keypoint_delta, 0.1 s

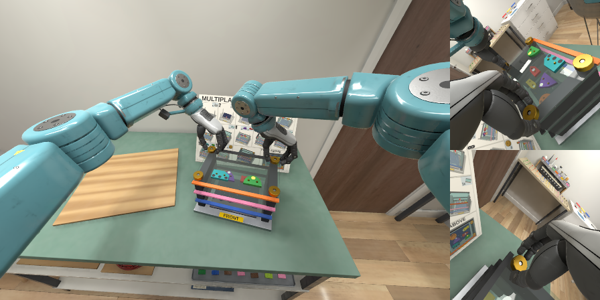R 164 340 369, 0 100 0, 99 0 -16, 30, tips 15 23 124, 24 68 125, 6 68 125. L -45 340 424, 0 100 0, -94 0 33, 30, tips 16 -23 124, 24 -68 125, 6 -68 125. Base. Head 4 39. Camera 507, 0 63 77, 100 0 0

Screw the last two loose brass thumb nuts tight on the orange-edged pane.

R500500500504500494496500506i500499500m500499500 L500500500494500496506500504t500499500i500498500m500499500 B500500500 E500500
